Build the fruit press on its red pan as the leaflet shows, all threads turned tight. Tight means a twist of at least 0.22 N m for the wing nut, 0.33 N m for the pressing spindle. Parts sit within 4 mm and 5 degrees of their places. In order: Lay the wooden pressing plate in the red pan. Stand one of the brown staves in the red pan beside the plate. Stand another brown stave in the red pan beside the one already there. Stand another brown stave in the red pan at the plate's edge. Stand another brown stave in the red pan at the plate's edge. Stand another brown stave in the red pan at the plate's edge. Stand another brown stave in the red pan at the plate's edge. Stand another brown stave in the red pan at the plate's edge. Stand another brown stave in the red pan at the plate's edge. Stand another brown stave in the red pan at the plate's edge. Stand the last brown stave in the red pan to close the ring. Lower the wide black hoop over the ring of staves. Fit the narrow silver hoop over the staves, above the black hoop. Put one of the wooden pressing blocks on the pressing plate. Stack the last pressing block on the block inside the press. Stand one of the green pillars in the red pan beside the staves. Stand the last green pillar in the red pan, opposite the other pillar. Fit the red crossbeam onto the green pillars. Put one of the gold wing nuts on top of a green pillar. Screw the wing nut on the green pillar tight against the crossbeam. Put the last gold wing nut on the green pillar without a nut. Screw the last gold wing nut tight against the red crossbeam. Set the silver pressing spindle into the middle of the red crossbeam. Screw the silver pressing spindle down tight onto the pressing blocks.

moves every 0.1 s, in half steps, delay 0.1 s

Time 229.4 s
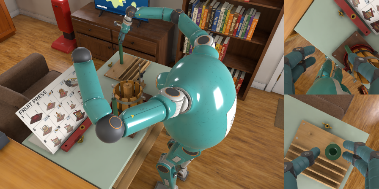C546 R463730612466594502497497600039t500471645i512528646m488527646e558677600 L447689430500600500478500598060t500539645i512462647m488462647e478653366

Rt500504500i500496500m500495500
Rt500504500i500496500m500495500
Rt500504500i500496500m500495500
Rt500504500i500496500m500495500
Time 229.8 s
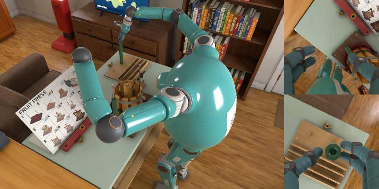C546 R463730612465594502497497600029t500476645i512523646m488521646e558677600 L447689430500600500478500598060t500539645i512462647m488462647e478653366

Rt500504500i500496500m500495500
Rt500504500i500496500m500495500
Rt500504500i500496500m500495500
Rt500499500i500496500m500500499
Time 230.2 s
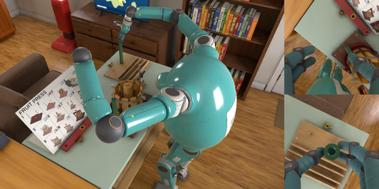C546 R463730612465594502497497600019t500480645i512518646m488516647e558677600 L447689430500600500478500598060t500539645i512462647m488462647e478653366

Rt500502499i500499500m500497499
Rt500514495i500491497m500489496
Rt500521491i500486494m500484494
hold
Rt500519492i500486494m500484494
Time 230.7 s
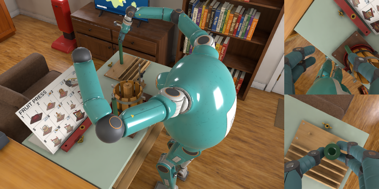C546 R463730612466594502497497600015t500483645i512516646m488514646e558677600 L447689430500600500478500598060t500539645i512462647m488462647e478653366

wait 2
R500476498
R500450498
R498434500t500520491i500485494m500483493e497464494
R501434496500498500500t500522490i500483493m500481492
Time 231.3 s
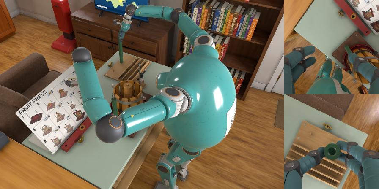C546 R463725612466594502497497600015t500483645i512516646m488514646e557674600 L447689430500600500478500598060t500539645i512462647m488462647e478653366

R511428473501484496500t500524488i500480492m500479491
R523424449503468493500t500525487i500479491m500478490
R533424425505456493500
R538430409504450491500
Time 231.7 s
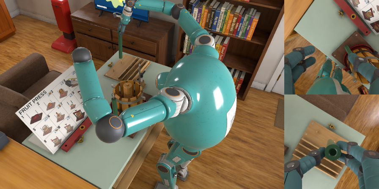C546 R465710606468595499485496599014t500484644i512516646m488514647e558667599 L447689430500600500478500598060t500539645i512462647m488462647e478653366

R541436405502450491500
R541434403500450492500
R540434401499450494500
R541436403497450494500
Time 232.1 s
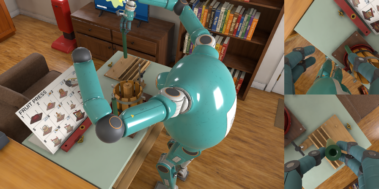C546 R473697589474596492453495588014t500484644i512516646m488514647e560660598 L447689430500600500478500598060t500539645i512462647m488462647e478653366

R541434403497448496500
R539434403498448498500
R538434401496448499500e484470483
R541436403494450499500
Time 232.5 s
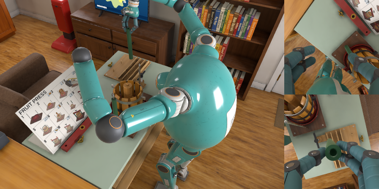C546 R483681565483597482421497561014t500484644i512516646m488514647e559655596 L447689430500600500478500598060t500539645i512462647m488462647e478653366

R541434403494450501500
R541436403492450501500 L500500500
R541436403490450502500
R538444409491452504500
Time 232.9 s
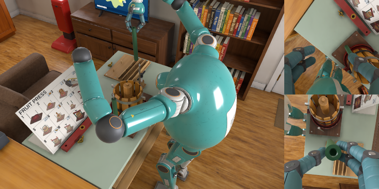C546 R492667543491596473404499526014t500484644i512516646m488514647e554649591 L447689430500600500478500598060t500539645i512462647m488462647e478653366

R528470432493462503500
R517498460494476503500e491498494
R507506482496488501500
hold
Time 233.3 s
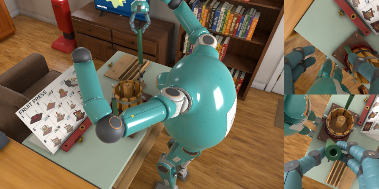C546 R499660527498594466400497498014t500484644i512516646m488514647e549646587 L447689430500600500478500598060t500539645i512462647m488462647e478653366

hold
hold
R500502500507500505500
R500504498514500510500
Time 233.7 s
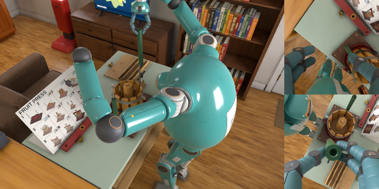C546 R499660527498594466400497497014t500484644i512516646m488514647e549646587 L447689430500600500478500598060t500539645i512462647m488462647e478653366

R500502498t500524488m500477489
R500500500503500504500
hold
hold
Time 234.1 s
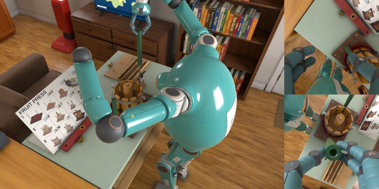C546 R499661527494596472400492496014t500484644i512516646m488514647e549645587 L447689430500600500478500598060t500539645i512462647m488462647e478653366

hold
R500500498502500500500
R500502498504500499500
R500504500
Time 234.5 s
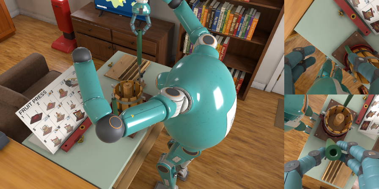C546 R499661527493596472400492496014t500484644i512516646m488514647e549645587 L447689430500600500478500598060t500539645i512462647m488462647e478653366

R500508500
R500510500
R500510502
R500510502
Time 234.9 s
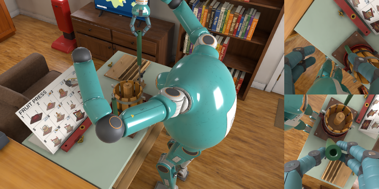C546 R499663527494596473400492496014t500484644i512516646m488514647e549646587 L447689430500600500478500598060t500539645i512462647m488462647e478653366

R500508500
hold
hold
hold
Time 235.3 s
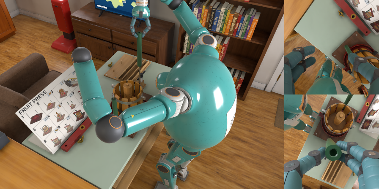C546 R499665527494596473400492496014t500484644i512516646m488514647e549647588 L447689430500600500478500598060t500539645i512462647m488462647e478653366

R500526500
R500554500
R500574500e510532521
R500580500e512532520
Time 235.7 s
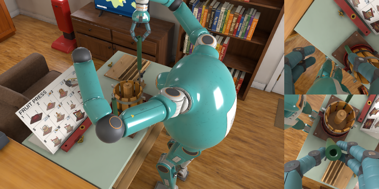C546 R498673527494596473400492496014t500484644i512516646m488514647e550650589 L447689430500600500478500598060t500539645i512462647m488462647e478653366

R500584500
R500584500
R500586500
R500584502
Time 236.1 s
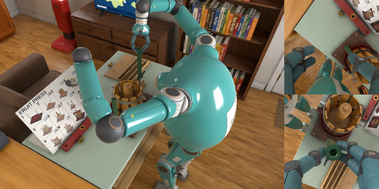C546 R498689527494596473400492496014t500484644i512516646m488514647e552658594 L447689430500600500478500598060t500539645i512462647m488462647e478653366

R500584502
R500584500e506534511
R500586500
R500580500t500523489i500478490m500478489
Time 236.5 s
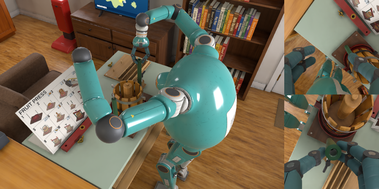C546 R499708527494596473400492496013t500484644i512516646m488513646e553667596 L447689430500600500478500598060t500539645i512462647m488462647e478653366

R500564500
R500546502502502500500
R498530500
R498522500500500500500
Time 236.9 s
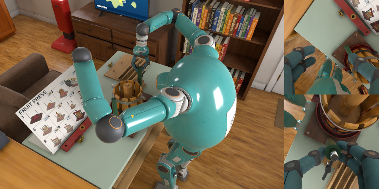C546 R499724527494596474400492496013t500484644i512516646m488513646e553675598 L447689430500600500478500598060t500539645i512462647m488462647e478654366

R500512502
R500504502
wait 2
R500506502t500512495i500489495m500489495
R500508502t500501500i500499500m500499500
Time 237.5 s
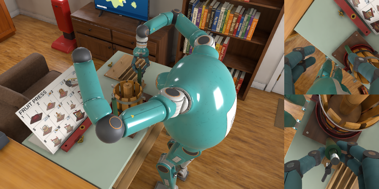C546 R499725527493596474400492496013t500484644i512516646m488513646e553676598 L447689430500600500478500598060t500539645i512462647m488462647e478654366

Rt500499500i500501500m500502500
Rt500498500i500503500m500503500
R500504500t500497500i500503500m500504500
Rt500492500i500507500m500511500
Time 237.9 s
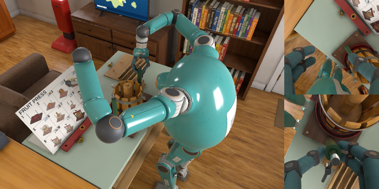C546 R499726527493596474400492496018t500481645i512519646m488514646e553676598 L447689430500600500478500598060t500539645i512462647m488462647e478654366

Rt500490500i500509500m500511500
Rt500494500i500506500
R500490500 L495508505500498500500t500495500i500505500m500505500
R500468500 L484526513500490500500
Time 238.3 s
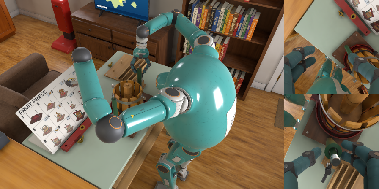C546 R499726527494596474400492496035t500473645i512526646m488524646e553676598 L447689430500600500478500598060t500539645i512462647m488462647e478654366

R500444502502502500500 L474550523500482498500t500495500i500505500m500505500
R502424510504510497500 L465578531500474498500t500495499i500504499m500504499
R504418530505518495500e516446499 L460598536500470500500t500499500i500502500m500502500e470518524
R513428567507524493500e542450508 L458606538500468500500t500494499i500505499m500505499e469522528
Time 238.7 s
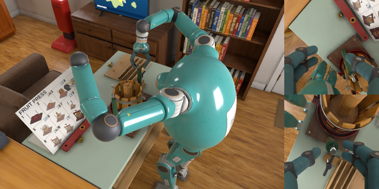C546 R499715528493597475400493499038t500472645i512527646m488526646e553671597 L442700434501600500466501594049t500533645i512467647m488468647e474656369

R521444600508528490500e562464517 L460604538500468500500t500500501i500501500m500500501e466528533
R525458613510528490500e568476518 L460604538500468500500m500499500
R529462613510528490500e568478514 L460606538500468500500
R539462609511530492500 L458606538500468500500t500501500i500499500
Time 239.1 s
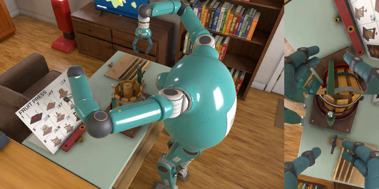C546 R503702547495598483402499519038t500472645i512527646m488526646e565662600 L433723442502600499445502583045t500532646i512470646m488469647e466662377

R548464603511530494500 L460606536500468500500
R561464598511530494500 L460604536500468500500
R570464593511530494500 L460606536500468500500
R576466588511528494500 L462604536500468502500
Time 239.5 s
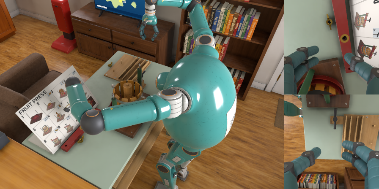C546 R513694571497600491409501541038t500472645i512527646m488526646e582658602 L424746450503600499426503567047t500532646i512469646m488468646e458673388

R572472578511526494500 L467598531500470502500
R556488559509522496500 L478576523500478500500
R536500538508514499500 L486550513500486500500
R517504517504506499500 L493524505500492502500
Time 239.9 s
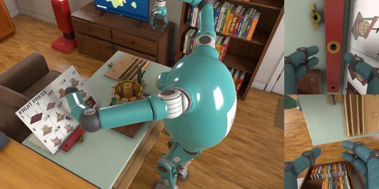C546 R528688587499600498419501558038t500472645i512527646m488526646e598656601 L417767457503600499413503550047t500533646i512469646m488468646e454685399

hold
R498500500
R498500500
L500502498t500502500i500498500m500499500
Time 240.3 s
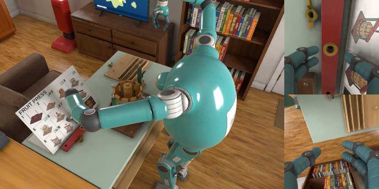C546 R530689590500600500420500560038t500472645i512527646m488526646e601656600 L416770457502600499412502547047t500533646i512469646m488468646e454686400

L502508498
L505514495t500501500
L505516495
L503514495
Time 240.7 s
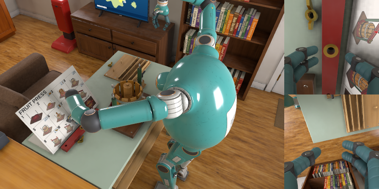C546 R530689590500600500420500560038t500472645i512527646m488526646e601656600 L417772457502600499412502547049t500534646i512467646m488468646e454687399

L502514498
L500516500
L500518500
L502516500
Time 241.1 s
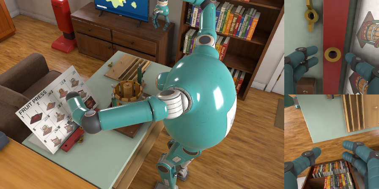C546 R530689590500600500420500560038t500472645i512527646m488526646e601656600 L417775456502600499412502547050t500534646i512467646m488468646e454689399

L504512497
L507508497
L509508496
L507506497
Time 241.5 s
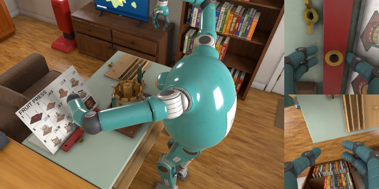C546 R530689590500600500420500560038t500472645i512527646m488526646e601656600 L418778456502600499412502547050t500534646i512467646m488468646e454690399

hold
hold
Lt500499499i500502500m500502500
Li500505500m500505500
Lt500499500
